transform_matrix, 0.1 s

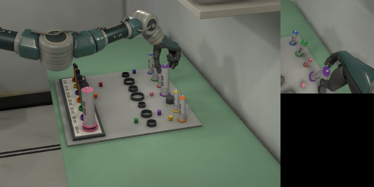R 731 13 119, 1 0 -100, 80 60 1, 43, tips 15 18 124, 24 76 125, 6 76 125, -10 40 66, -22 39 60. Camera 590 -1510 805, 3 89 -46, 100 -4 -2
matrix: -0.601 0.799 0.007 0.731 0.799 0.601 0.003 0.013 -0.002 0.007 -1.000 0.119; gripper: 0.043; thumb: 0.015 0.018 0.124; index: 0.024 0.076 0.125; middle: 0.006 0.076 0.125; ring: -0.010 0.040 0.066; little: -0.022 0.039 0.060

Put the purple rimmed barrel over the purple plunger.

gripper: 0.033; thumb: 0.015 0.024 0.124; index: 0.024 0.071 0.125; middle: 0.006 0.072 0.125; little: -0.021 0.039 0.059
